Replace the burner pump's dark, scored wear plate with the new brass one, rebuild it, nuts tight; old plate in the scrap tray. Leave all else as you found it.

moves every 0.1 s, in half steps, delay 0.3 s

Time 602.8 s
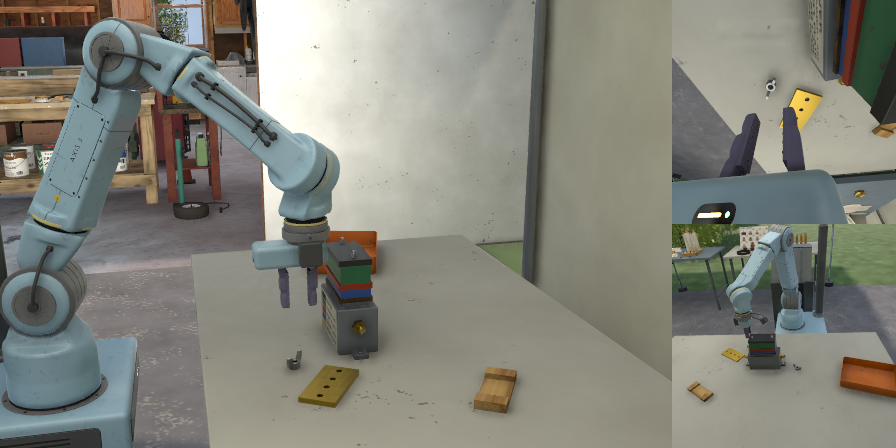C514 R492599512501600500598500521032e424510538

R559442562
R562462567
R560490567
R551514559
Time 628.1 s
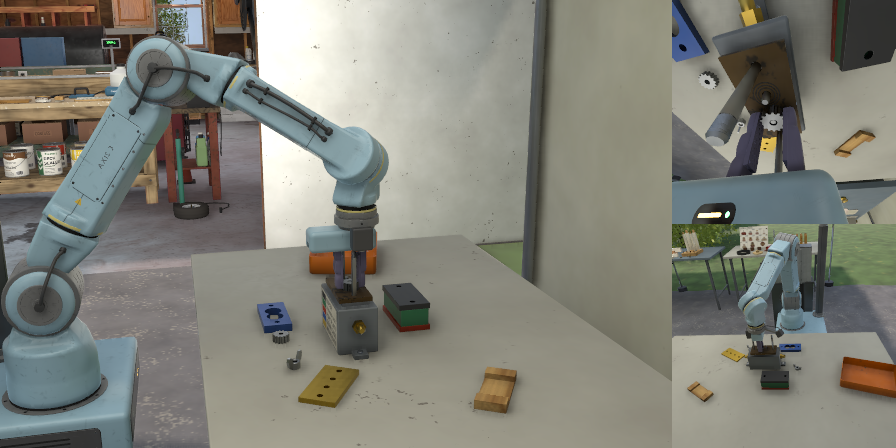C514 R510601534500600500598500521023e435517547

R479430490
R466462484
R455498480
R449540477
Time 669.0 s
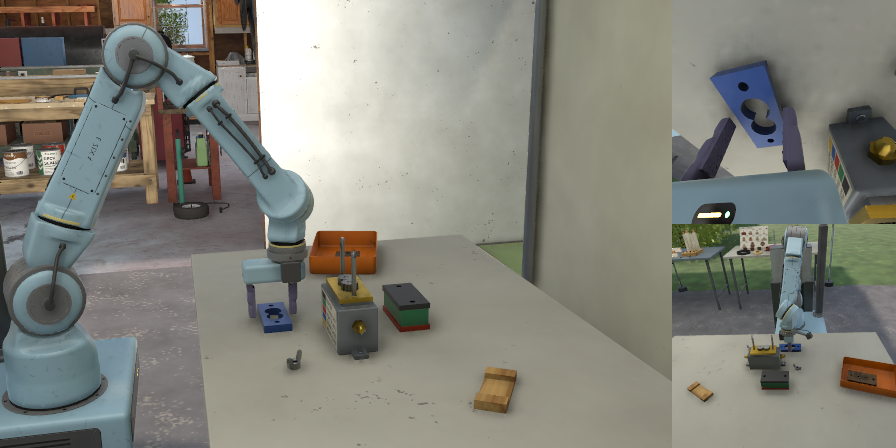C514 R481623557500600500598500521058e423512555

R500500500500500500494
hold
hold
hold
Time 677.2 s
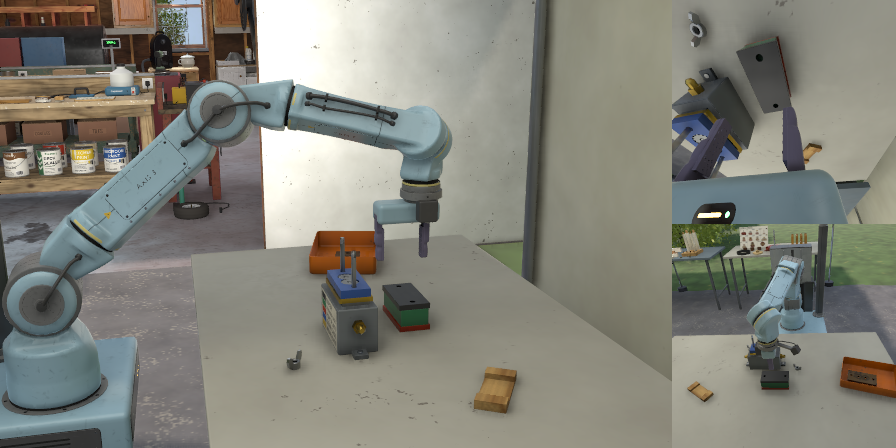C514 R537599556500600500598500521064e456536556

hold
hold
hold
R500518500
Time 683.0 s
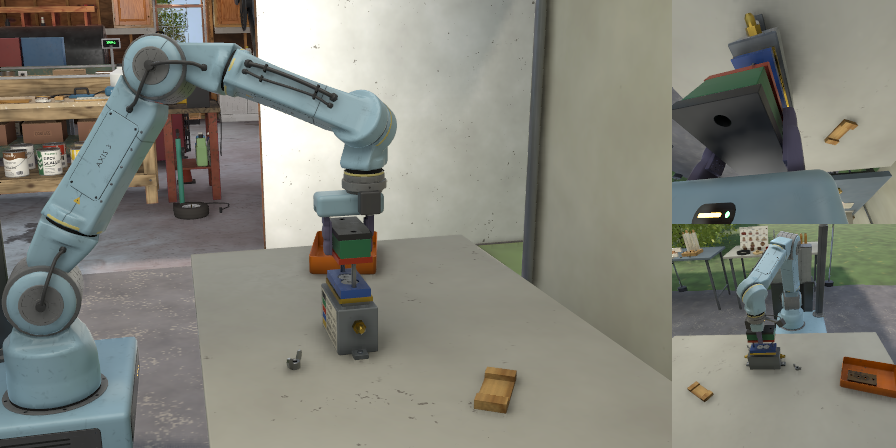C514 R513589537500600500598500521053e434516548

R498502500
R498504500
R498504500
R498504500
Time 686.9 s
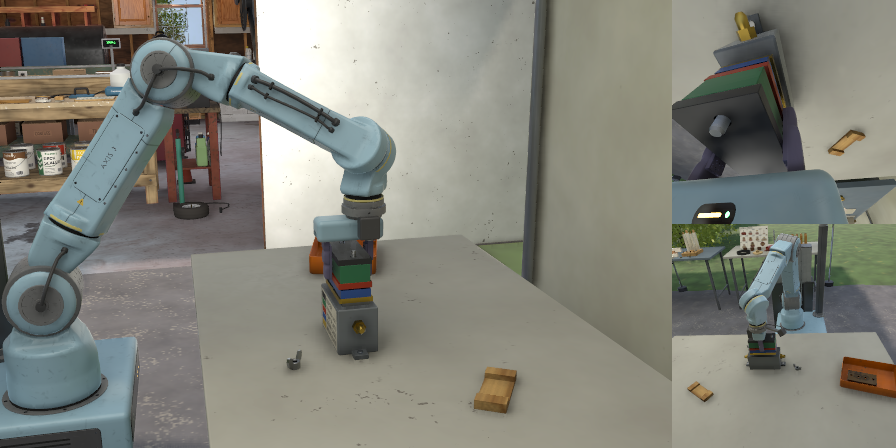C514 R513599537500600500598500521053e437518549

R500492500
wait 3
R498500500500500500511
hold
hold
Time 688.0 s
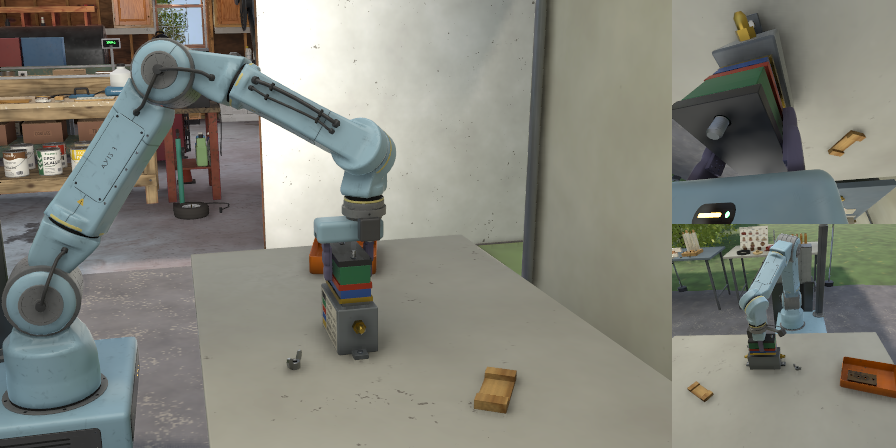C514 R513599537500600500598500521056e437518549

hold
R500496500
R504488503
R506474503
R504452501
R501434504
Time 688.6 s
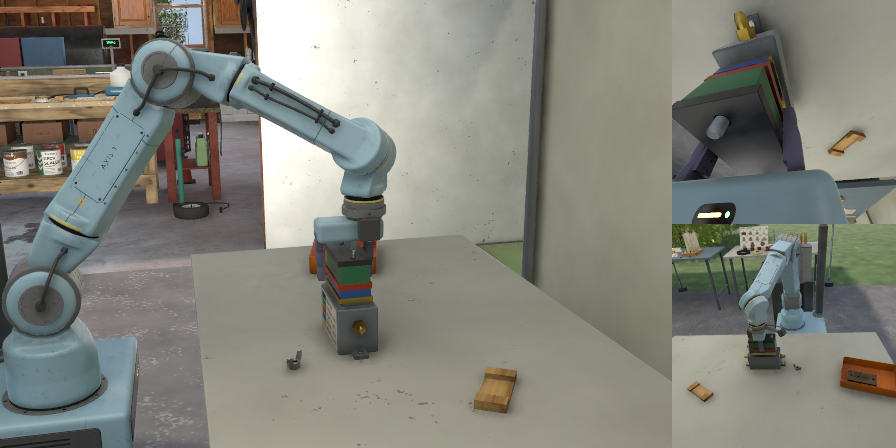C514 R513599537500600500598500521064e437518549

R498424512
R497436530
R493462554
R492494574500500500464
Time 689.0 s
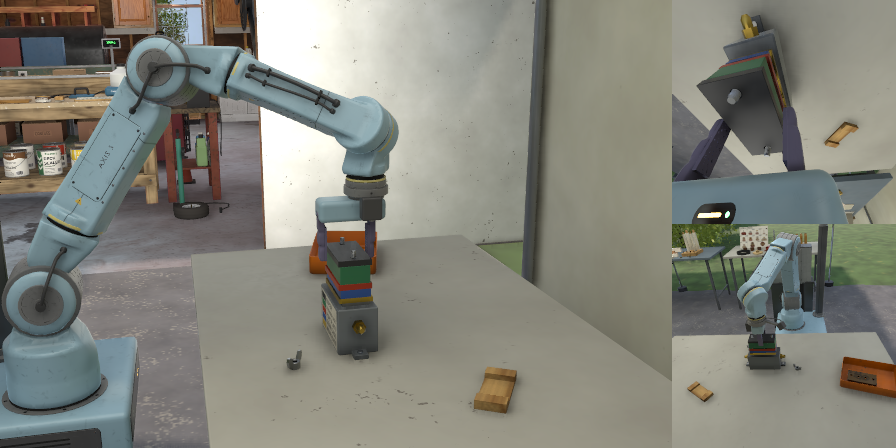C514 R514589538500600500598500521064e435517548

R490526584
R491552582
R492568572
R492576560
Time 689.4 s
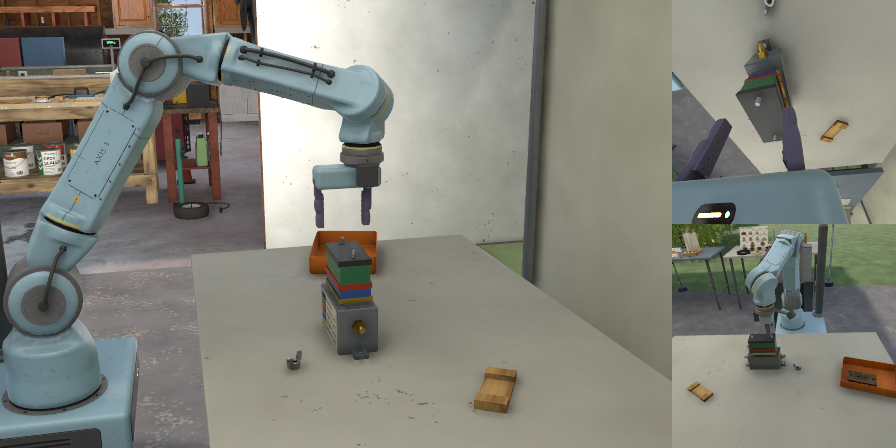C514 R512580549500600500598500521061e431515551

R494584550
R495590542
R497590530
R497578518
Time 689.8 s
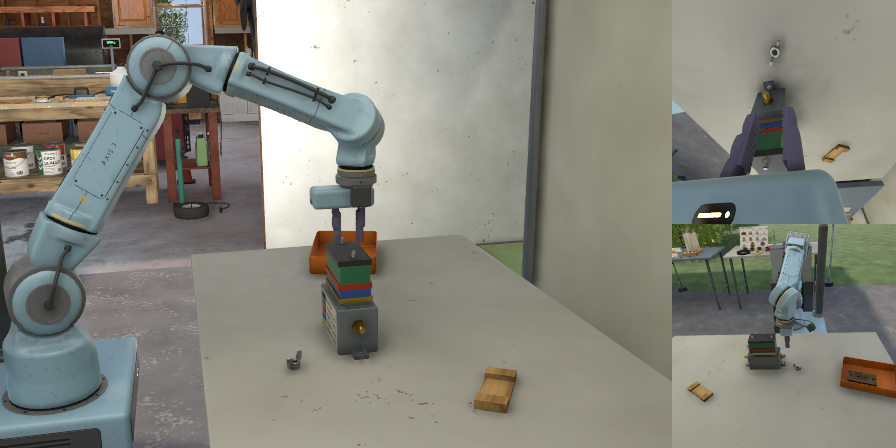C514 R510594565500600500598500521028e432517559

R499556508
R500536502
hold
hold
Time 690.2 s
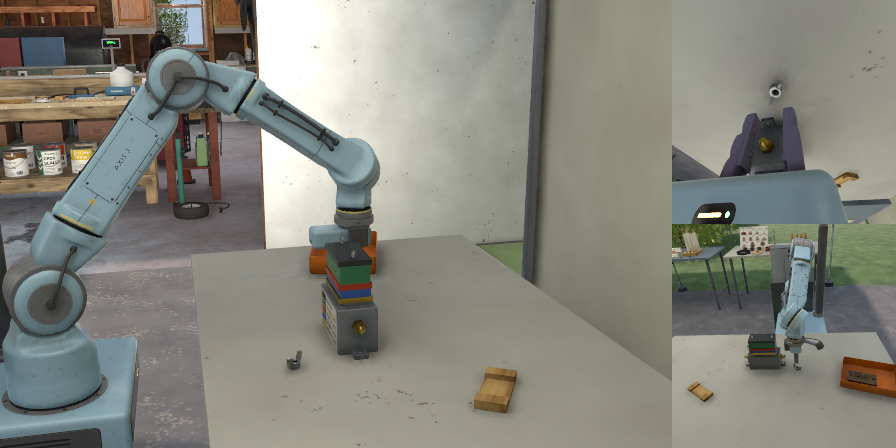C514 R509614572500600500598500521028e438522564

R500500500
hold
R500502500
R500506500
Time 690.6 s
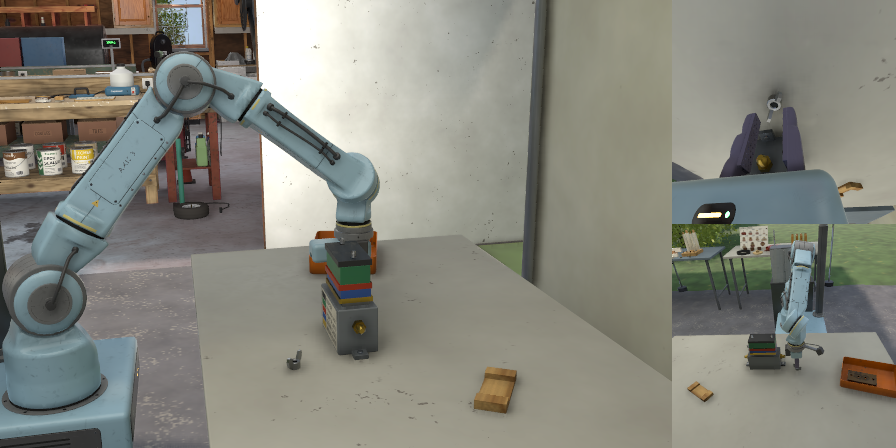C514 R509618572500600500598500521028e440524565

R500514500
R500522500
R498524500
R494520499
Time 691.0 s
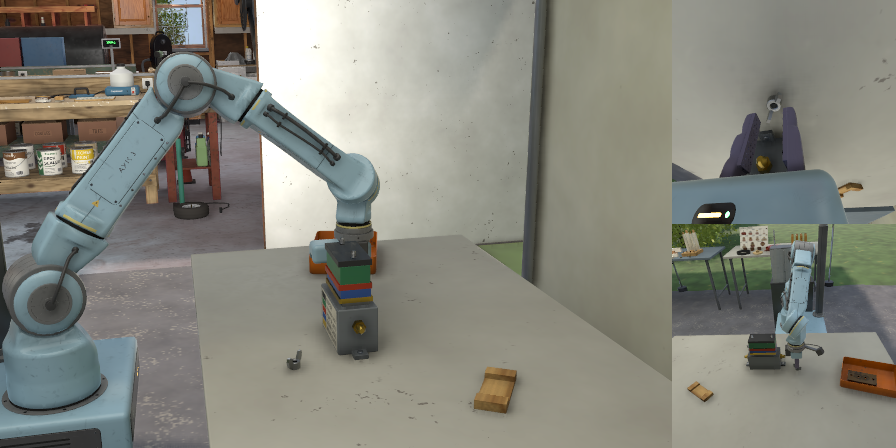C514 R509619572500600500598500521028e440524565

R492514499
R496508499
hold
hold
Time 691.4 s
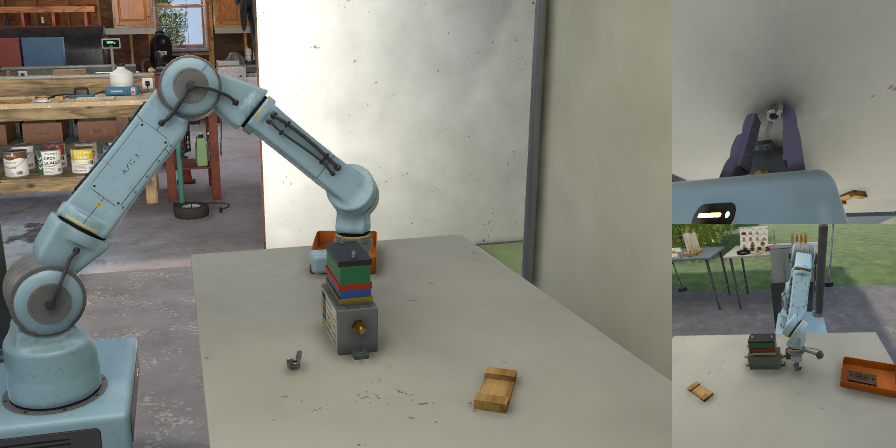C514 R509624572500600500598500521028e441525566

R500500500498500500494
hold
hold
hold
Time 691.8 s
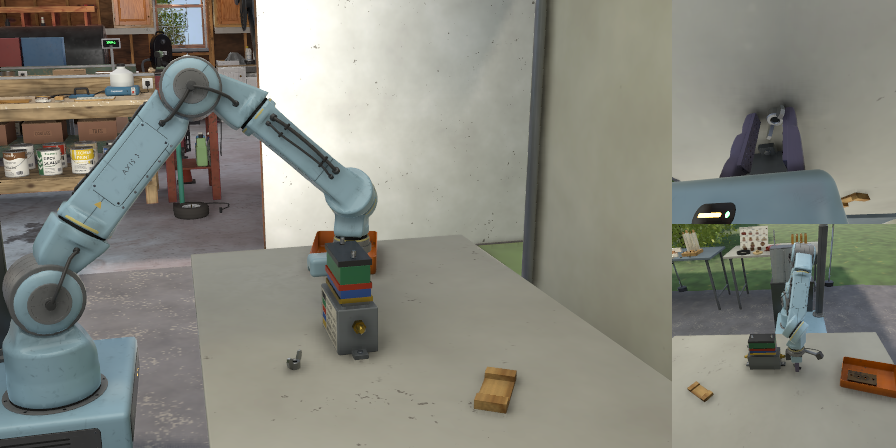C514 R508625572500600500598500521028e442526566

hold
hold
hold
hold
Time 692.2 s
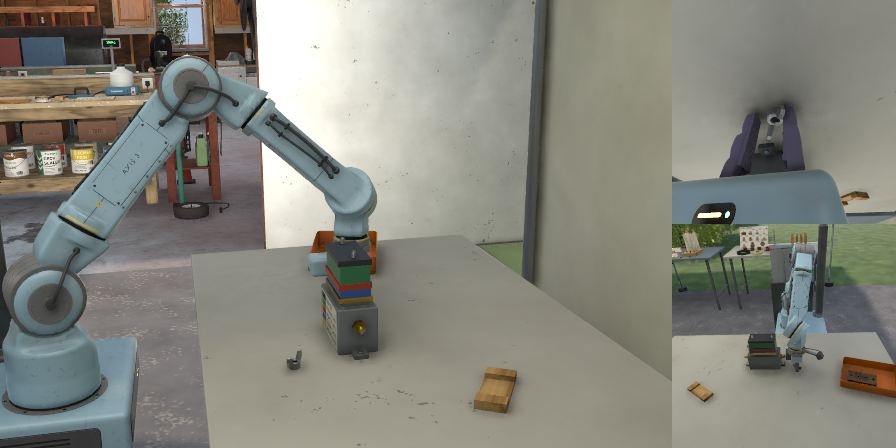C514 R508625572500600500598500521028e441526566

R500500500500500500486
hold
hold
hold
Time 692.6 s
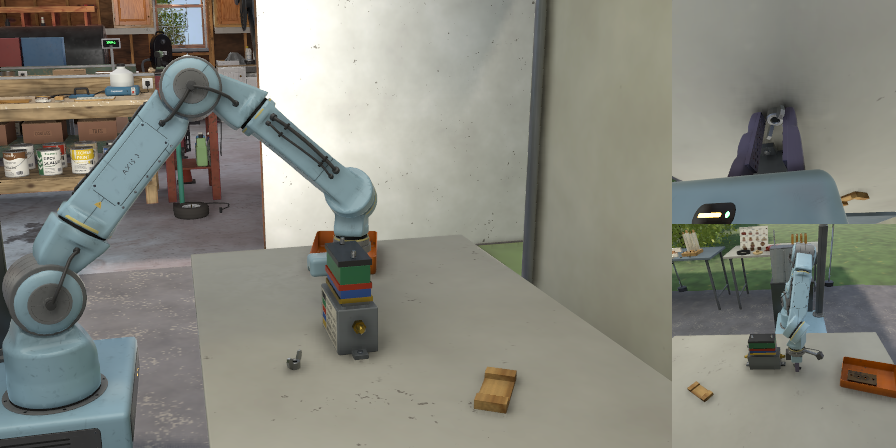C514 R508625572500600500598500521020e441526566

hold
hold
hold
hold
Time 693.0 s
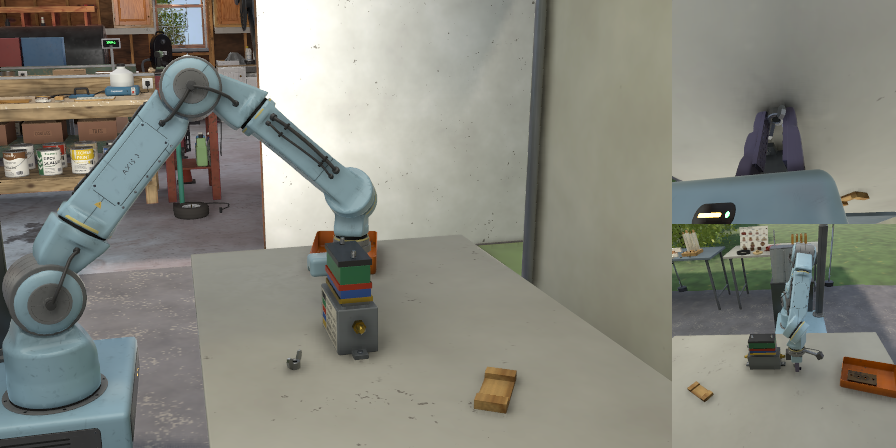C514 R508625572500600500598500521016e441526566

hold
hold
hold
R502500500
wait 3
R500482500
R498458498
R499430494
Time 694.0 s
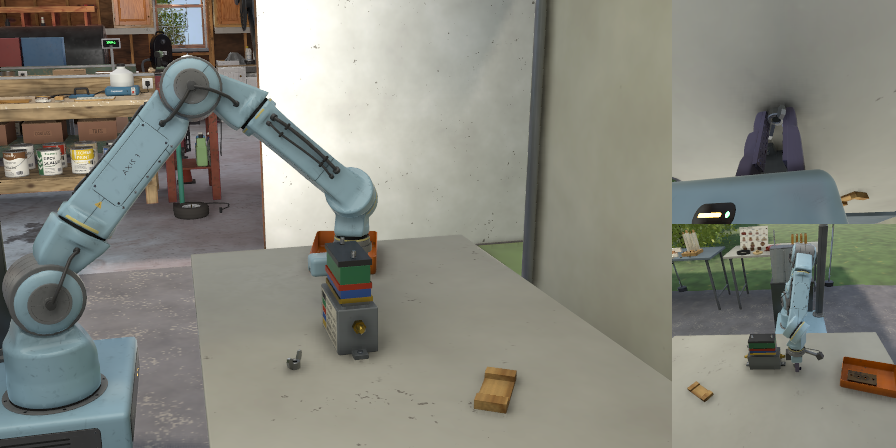C514 R509625572500600500598500521016e442526566

R500410488
R497400479
R497400471
R497400457
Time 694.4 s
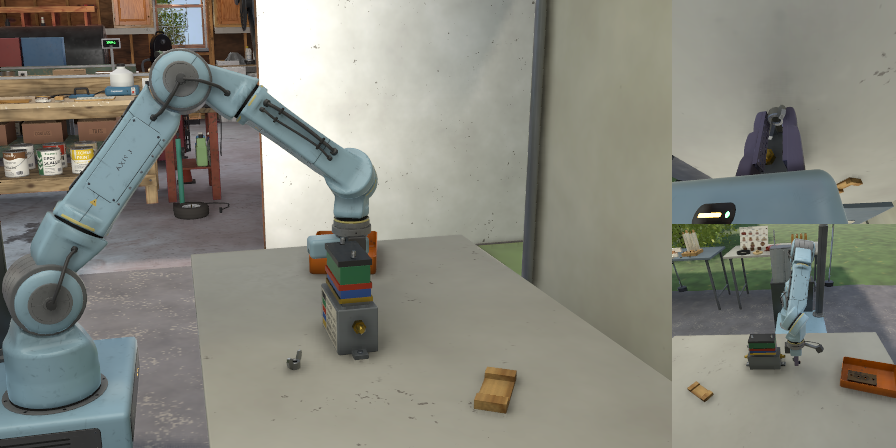C514 R509613571500600500598500521016e438523565

R495410446
R494420436
R494434428
R495464432
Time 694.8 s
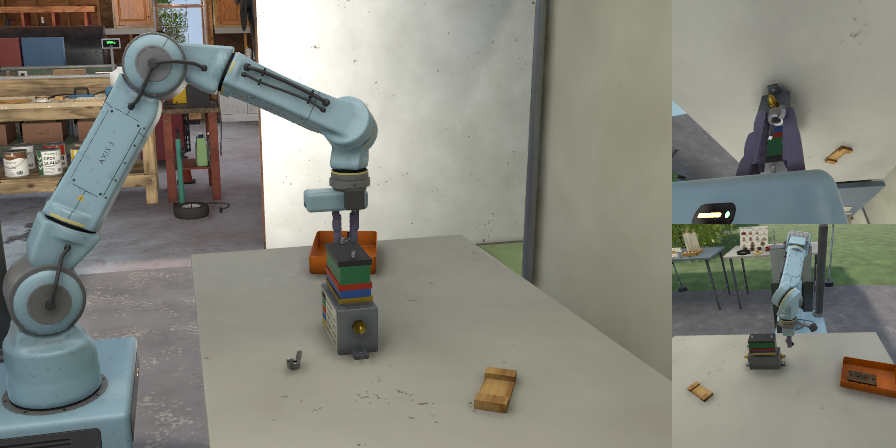C514 R508591563500600500598500521016e430516558

R495496444
R499518471500500500500
R500524490
R500516500
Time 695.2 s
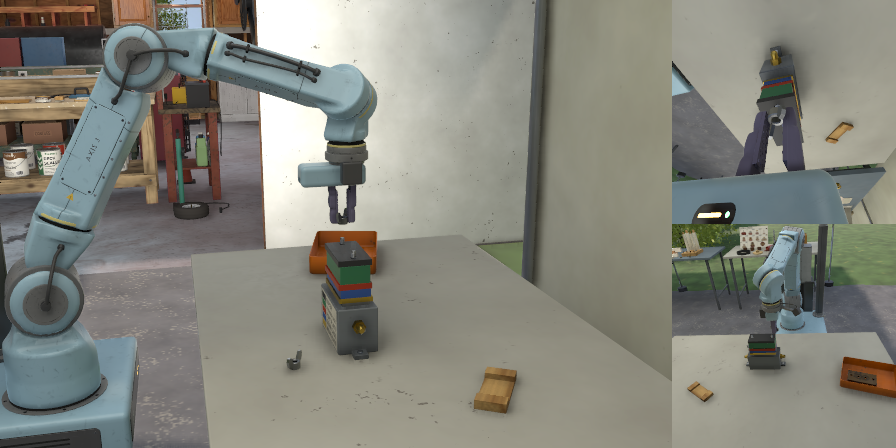C514 R506580549500600500598500521016e426512551

hold
R500500500
hold
hold
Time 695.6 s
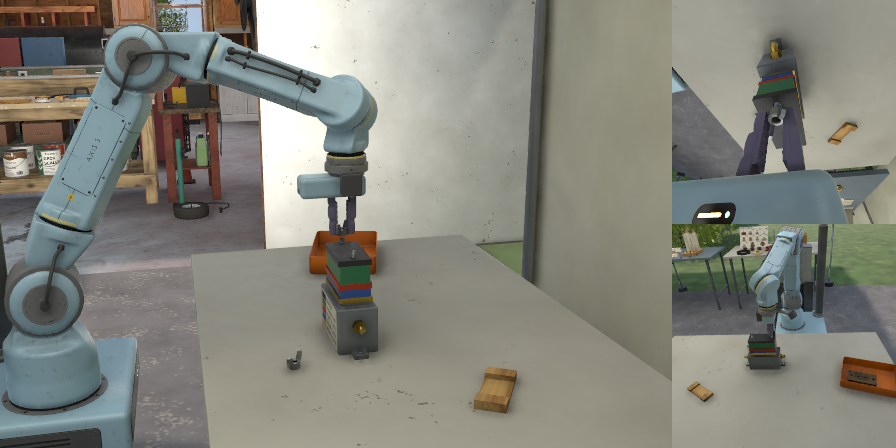C514 R506584546500600500598500521016e426513550

R500502500
R500504500
R500506500
R500508500
R500508500
R500508500
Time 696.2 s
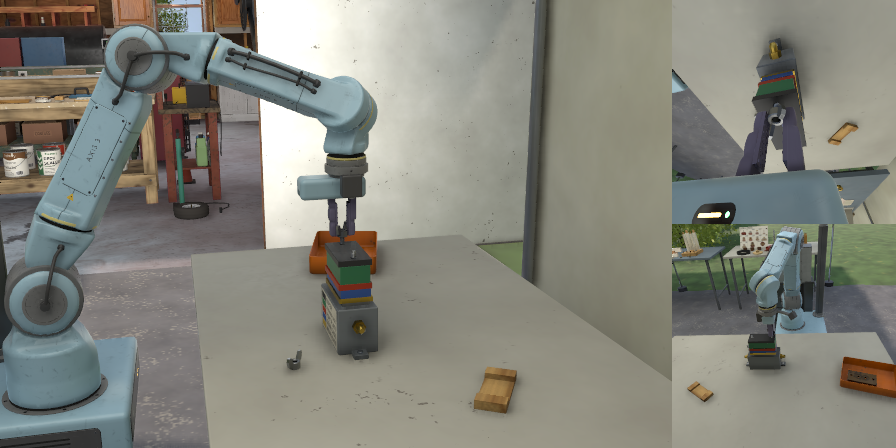C514 R506584546500600500598500521016e427513550

R500508500
R500508500
R500504500
hold
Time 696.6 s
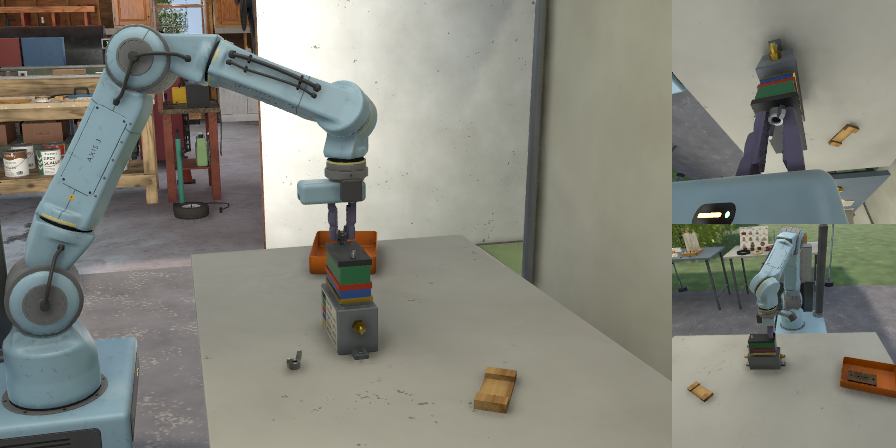C514 R506586546500600500598500521016e427513551

hold
R500502500500500500525
hold
hold
hold
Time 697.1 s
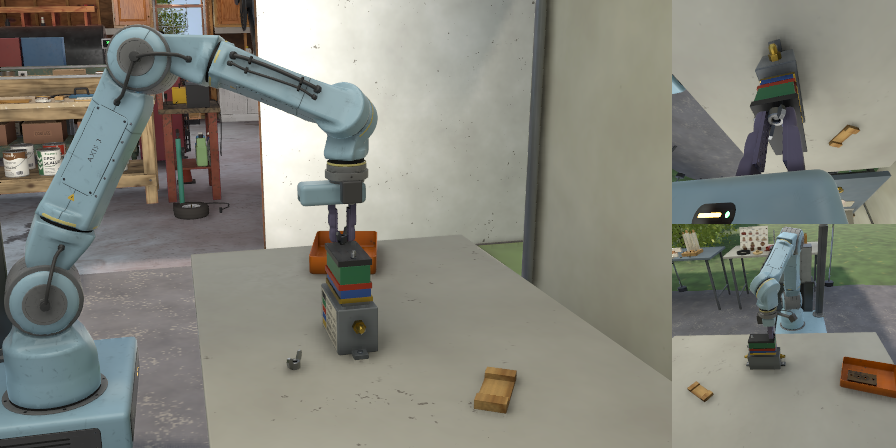C514 R506587546500600500598500521016e427513551

hold
hold
R500498500
R504490501
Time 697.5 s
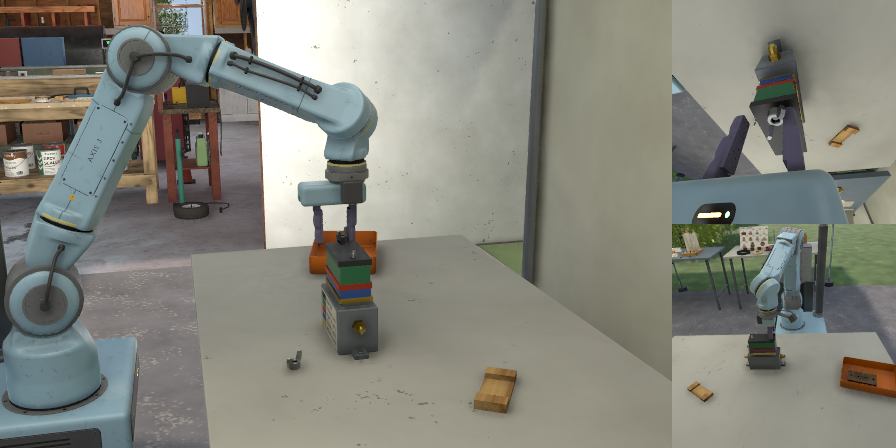C514 R506587546500600500598500521041e427513551

R502480498
R499472494
R483474493
R460488499
R455504503
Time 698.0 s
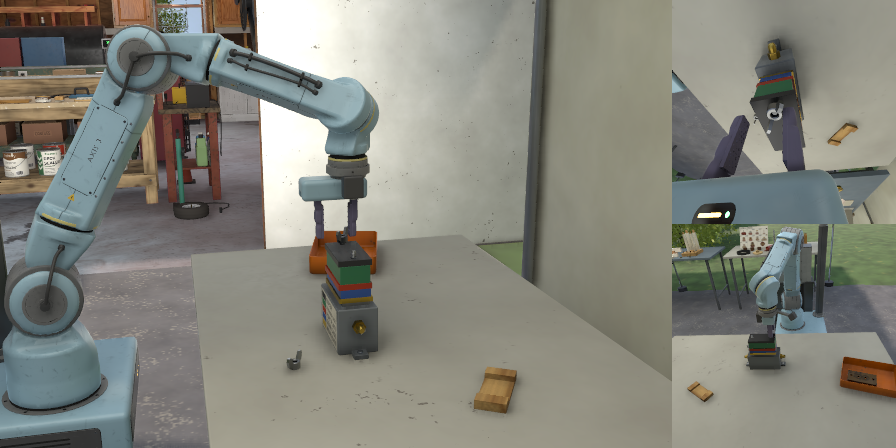C514 R507584546500600500598500521041e427513551

R469516501
R492518509500490500500
R504508523500472500500
R518502525500458500500
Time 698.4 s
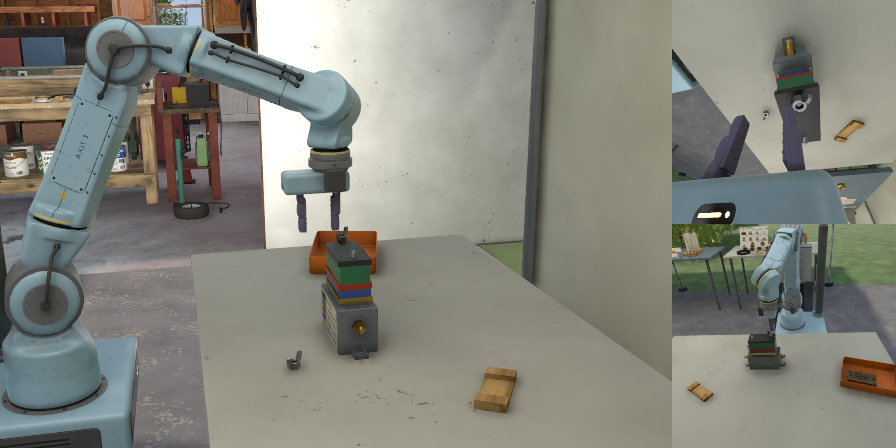C514 R499582546500600500598500521041e420510549

R530500515500456500500
R536502500500454500500
R535500485500456500500
R527500472500456500500
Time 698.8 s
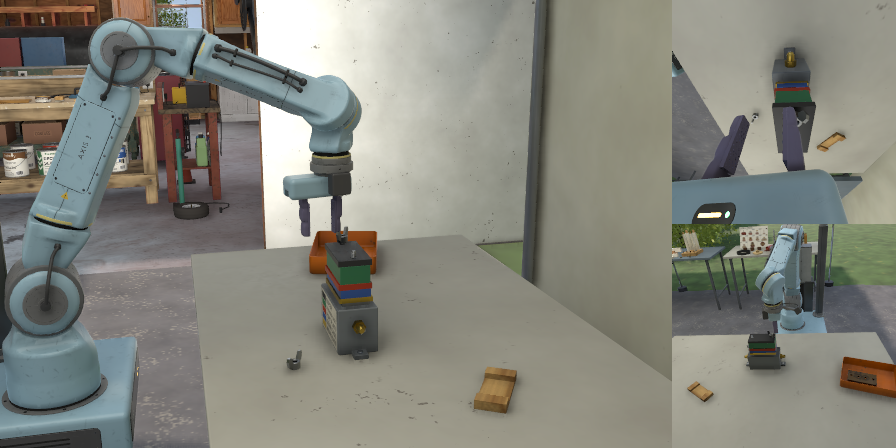C514 R501584550500600500590500543041e421510549

R516500464500456498500
R500500462500456498500
R483500467500456498500
R472500475500456500500
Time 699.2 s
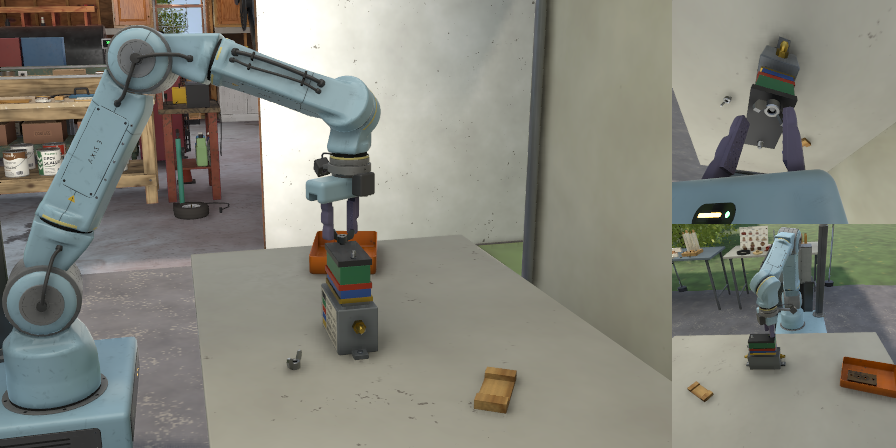C514 R508584546499600500570501571041e428513548

R463500488500456500500
R466500509498456500500
R472500524498456500500
R486500534500454500500
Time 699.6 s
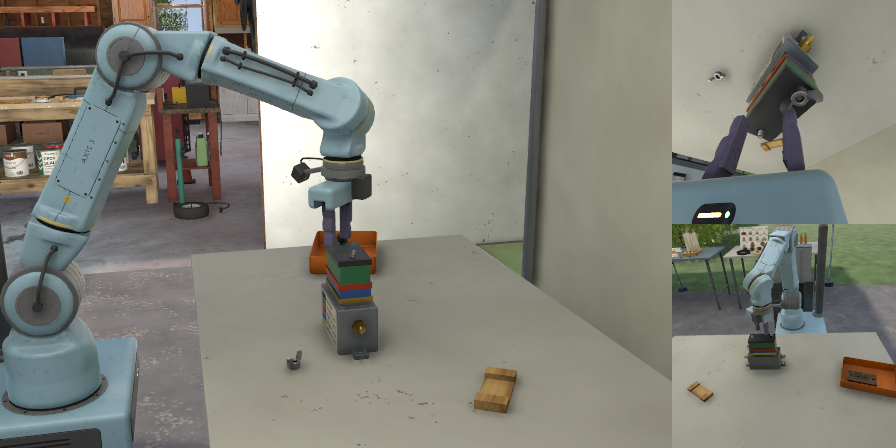C514 R504584540500600500542500591041e426511544

R502500537500456500500
R517502533500456500500
R530500527502456500500
R539500510502456500500
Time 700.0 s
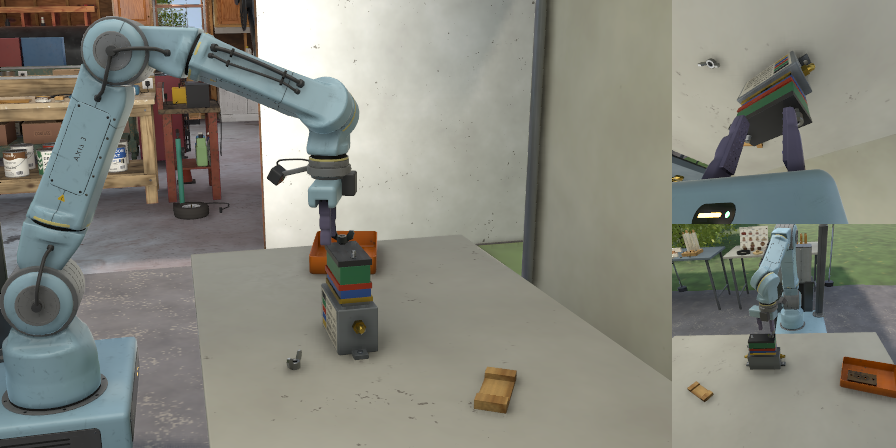C514 R500584545500600500510500600041e421509543

R541500497500456500500
R534502481500456498500
R519502469500456498500
R504500464500456498500
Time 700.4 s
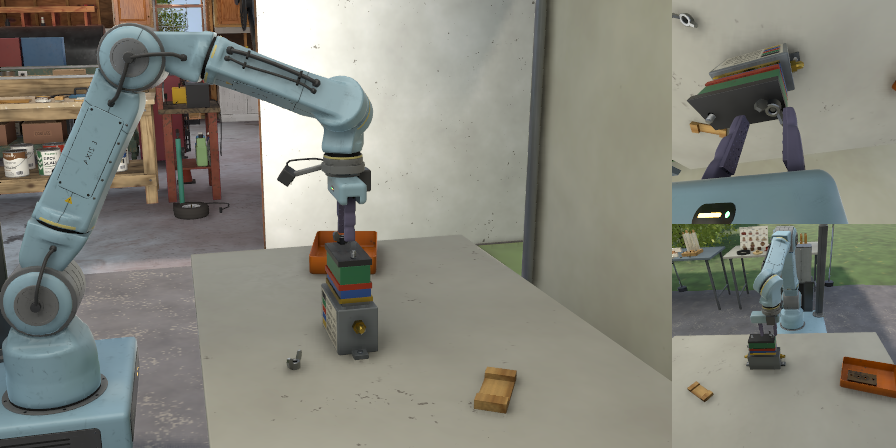C514 R506584549500600500475500597041e426512544

R490500464500456500500
R476500472500454500500
R466500484500454500500
R463500504500456500500
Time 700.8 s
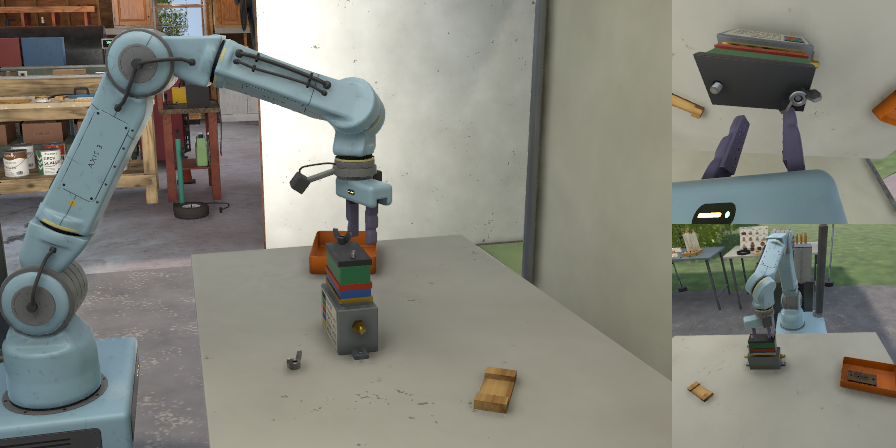C514 R509585543500600500445500583041e430513541

R468500521500456498500
R480500533500456500500
R493500539500454500500
R510502538500456500500
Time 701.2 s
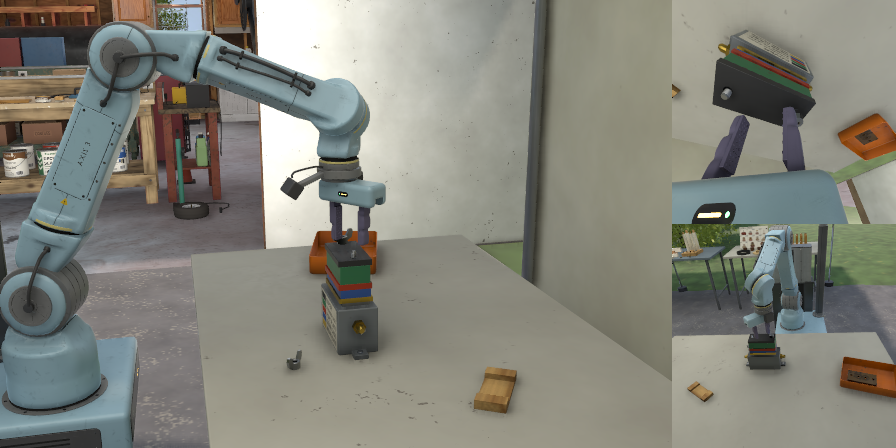C514 R503585541500600500420500560041e424511538

R523500534500456500500
R534500518500456500500
R538502500502456500500
R535502485502456498500
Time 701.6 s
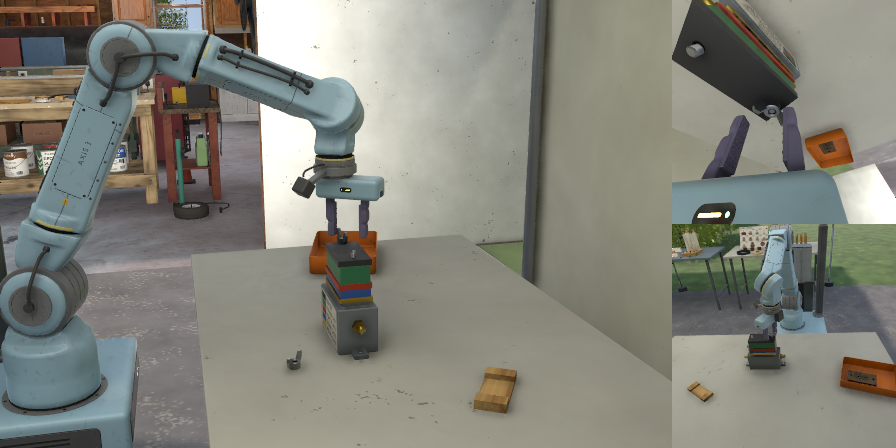C514 R503585549500600500404500529041e423510539

R527502474500456498500
R510500467500456500500
R494500464500456500500
R479500470500456498500
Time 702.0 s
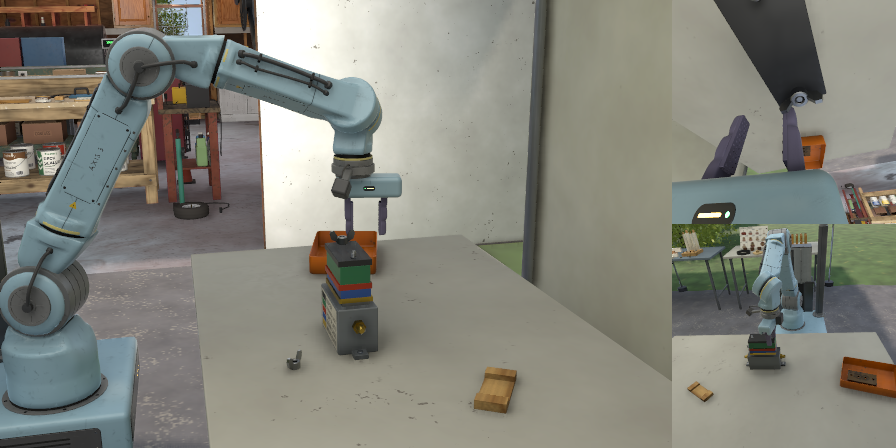C514 R510585548500600500400500495041e430513538

R466500482500456498500
R464500498498456500500
R465500516500456500500
R476500522500464500500
